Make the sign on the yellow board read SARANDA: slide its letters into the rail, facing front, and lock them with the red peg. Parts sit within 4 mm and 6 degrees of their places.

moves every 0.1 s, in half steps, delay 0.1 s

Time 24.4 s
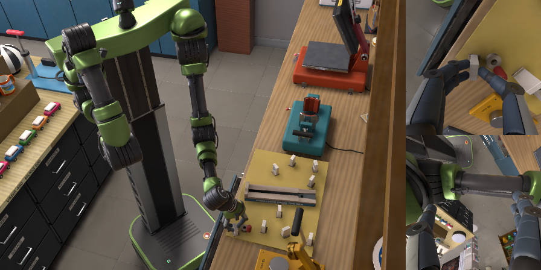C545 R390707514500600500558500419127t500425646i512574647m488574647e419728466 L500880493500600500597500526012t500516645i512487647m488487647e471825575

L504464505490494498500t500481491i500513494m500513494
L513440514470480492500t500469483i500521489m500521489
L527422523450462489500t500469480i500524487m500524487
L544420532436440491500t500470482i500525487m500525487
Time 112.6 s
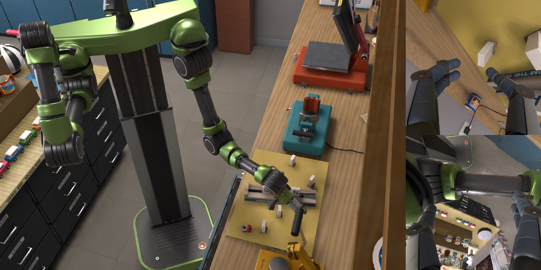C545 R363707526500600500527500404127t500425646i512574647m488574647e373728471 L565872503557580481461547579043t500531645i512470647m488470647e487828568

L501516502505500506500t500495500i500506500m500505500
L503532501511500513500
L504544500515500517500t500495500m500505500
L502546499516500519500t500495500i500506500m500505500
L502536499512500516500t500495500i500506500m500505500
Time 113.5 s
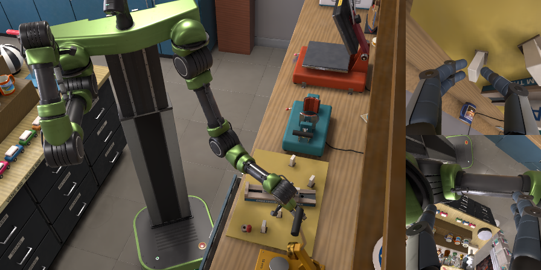C545 R363707526500600500527500404127t500425646i512574647m488574647e373728471 L566882503546588490456533583022t500520645i512482647m488480646e493824561

Lt500495500i500506500m500505500
Lt500495500i500506500m500505500
Lt500501500i500501499m500505500
Lt500493497i500506497m500505498
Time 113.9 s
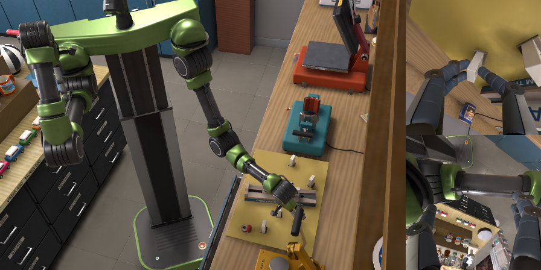C545 R363707526500600500527500404127t500425646i512574647m488574647e373728471 L566882503546588490455532583013t500516646i512487647m488485647e493824561

L499496503t500481490i500516492m500514493
L500484504495502494500t500470482i500524488m500522489
L506468513489508487500t500468481i500525487m500523488
L528454535492524488500t500470482i500525487
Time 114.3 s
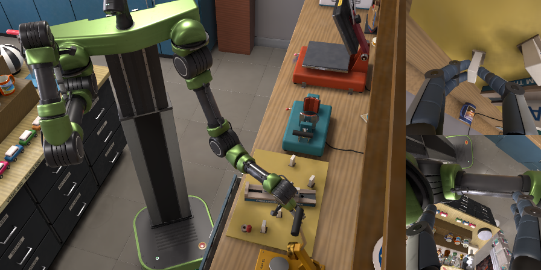C545 R363707526500600500527500404127t500425646i512574647m488574647e373728471 L566881503546588489456533583008t500514644i512489646m488487646e493824562

L556448562499544494500
L585462588506564499500
L602480606511578504500t500471483
L607494611512582506500
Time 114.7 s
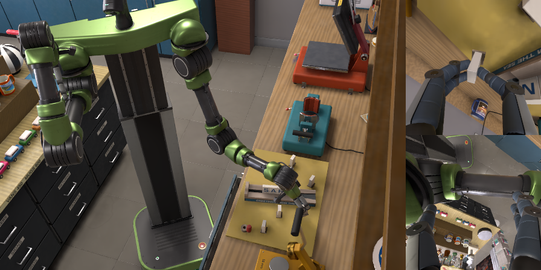C545 R363707526500600500527500404127t500425646i512574647m488574647e373728471 L574874511546586477477537590008t500513644i512489646m488487645e491827569

L599498603509578505500
L573498578506560504500
R496500502 L547498551504538500500
L521496525502518499500
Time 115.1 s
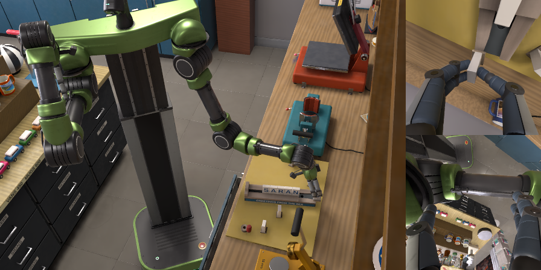C545 R364707526500600500527500404127t500425646i512574647m488574647e373728471 L591873528529588464518532593008t500513644i512489646m488487645e497827576

L505498511
hold
hold
hold
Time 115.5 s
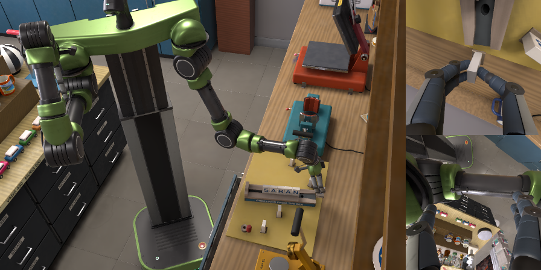C545 R363707526500600500527500404127t500425646i512574647m488574647e372728471 L594873531526589462526531591008t500513644i512489646m488487645e499826577

hold
hold
L495508498511492499500
L491516495520484499500
L485518496518486500500
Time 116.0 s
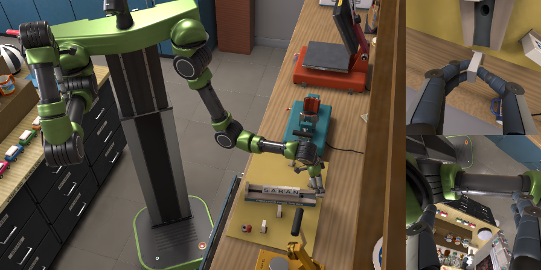C545 R363707526500600500527500404127t500425646i512574647m488574647e373728471 L594874531527590465524529593008t500513644i512489646m488487645e499826576

L479514502
L461508508
L445506511
L429502514
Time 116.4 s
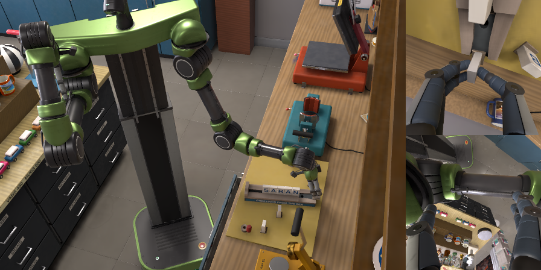C545 R363707526500600500527500404127t500425646i512574647m488574647e373728471 L589877531529592473519523596008t500513644i512489646m488487645e497826575

L422500513
L420498514
L424498512
L435498512
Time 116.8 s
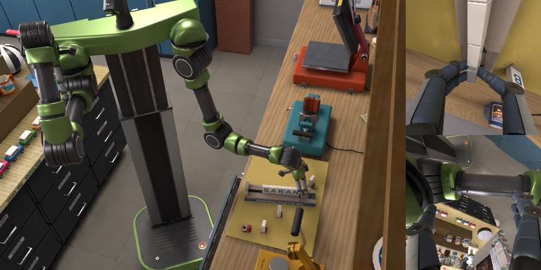C545 R363707526500600500527500404127t500425646i512574647m488574647e373728471 L576877534529592472519523596008t500513644i512489646m488487645e487830580

L449500509
L470500506
hold
hold
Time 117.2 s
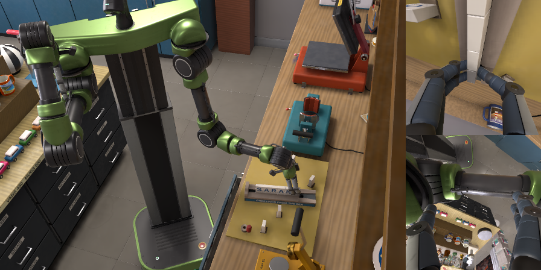C545 R363707526500600500527500404127t500425646i512574647m488574647e373728471 L568877535529592472519523596008t500513644i512489646m488488645e480832584

hold
L498500501t500478489i500520491m500518492
Lt500492497i500507498m500506498
L499484503t500501500i500499500m500499500
L499466503t500502500i500498500m500498500
L497442499500504500500t500503500i500497500m500497500
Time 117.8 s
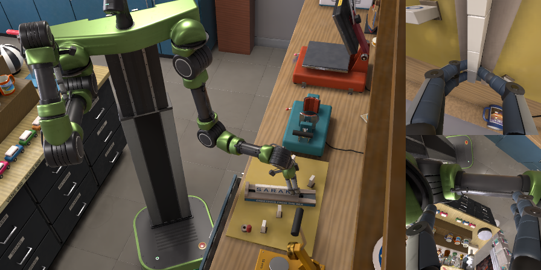C545 R363707526500600500527500404127t500425646i512574647m488574647e373728471 L568877535529592472519523596010t500515644i512488646m488487646e479832584

L490430494501510502500t500503500i500496500m500496500
L476436478504528505500t500513501i500486500m500488501
L461450461511548508500t500513501i500485500m500487501
L446470444516568510500m500489500
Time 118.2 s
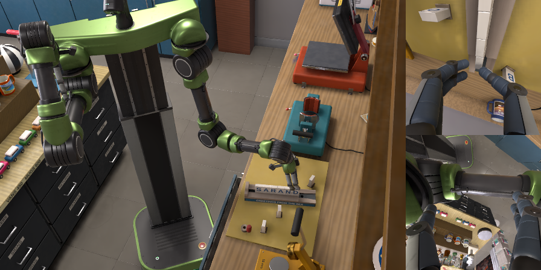C545 R363707526500600500527500404127t500425646i512574647m488574647e373728471 L567867534526592471525522594021t500520645i512482647m488481646e480832583

L437484430518584509500t500505500m500494500
L429494423520592508500
L426498420520596506500
L424498421523596502500t500501500
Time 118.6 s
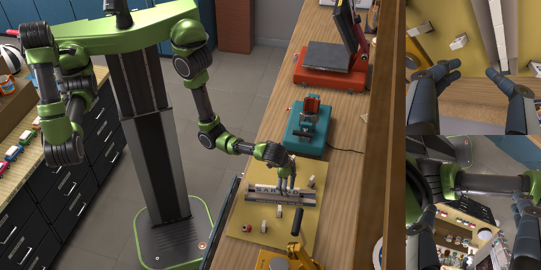C545 R363707526500600500527500404127t500425646i512574647m488574647e373728471 L556863522508596474564515576042t500530645i512471647m488471646e480831581

L424498421524598499500
L424498421522598496500
L424502421521596492500
L428512428517590489500
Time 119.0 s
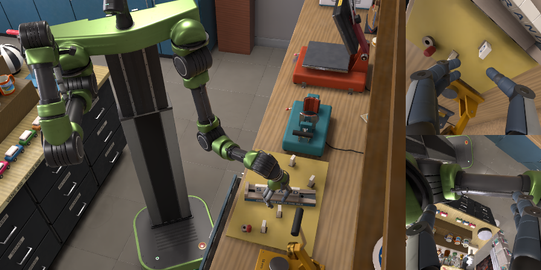C545 R363707526500600500527500404127t500425646i512574647m488574647e373728471 L543863508496599488595508529043t500531645i512470647m488471647e479831577

L436524437514578489500
L454530456509556491500
L472530474505534496500
L487520491501516497500
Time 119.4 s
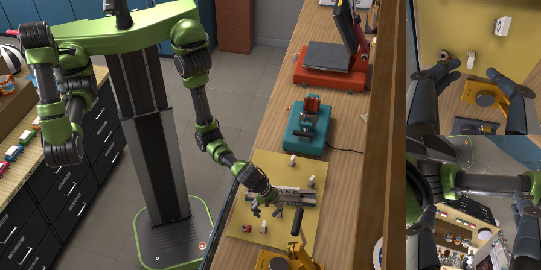C545 R363707526500600500527500404127t500425646i512574647m488574647e373728471 L531867497499600500598501481043t500531645i512470647m488471647e476831575

L495510498
hold
hold
hold
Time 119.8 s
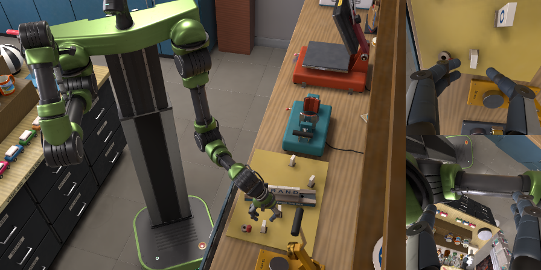C545 R363707526500600500527500404127t500425646i512574647m488574647e372728471 L530869495500600500597500474043t500531645i512470647m488471647e475831576

L501516502t500496500i500505500m500505500
L502534504
L500548504t500496500i500505500m500505500
L500548504498502501500t500496500i500505500m500505500
L499538503t500496500i500505500m500505500
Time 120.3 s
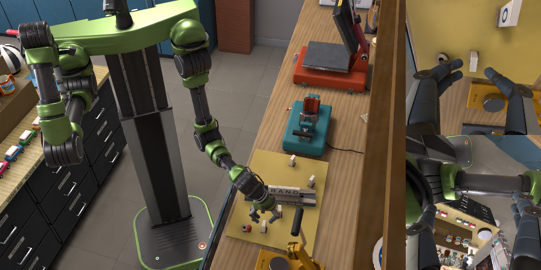C545 R363707526500600500527500404127t500425646i512574647m488574647e372728471 L530874495500600500597500475035t500527645i512475646m488475647e475831577

L501526502t500496500i500505500m500505500
L500514500500500500500t500496500i500505500m500505500
Lt500496500i500505500m500505500
Lt500496500i500505500m500505500
